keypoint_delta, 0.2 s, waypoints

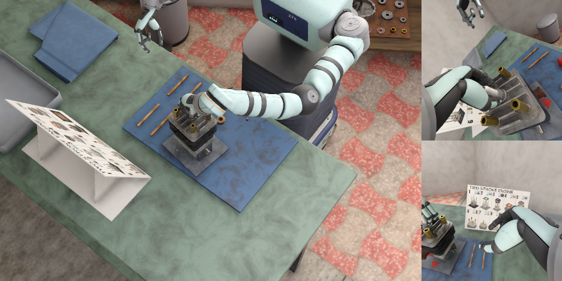R -200 1405 1110, 34 79 -52, -83 0 -56, 19, tips 13 17 105, 13 61 106, 5 37 62. L -81 1481 914, -1 100 2, 82 2 -57, 15, tips 12 -26 104, 19 -54 105, 5 -53 104. Base. Camera 1719, -2 87 48, 100 2 0

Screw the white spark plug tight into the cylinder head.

R500500501504500502496500497t500501500i500499500m500500500 L500500501488499507512499491t502487496i499507498m500505498 B500500500
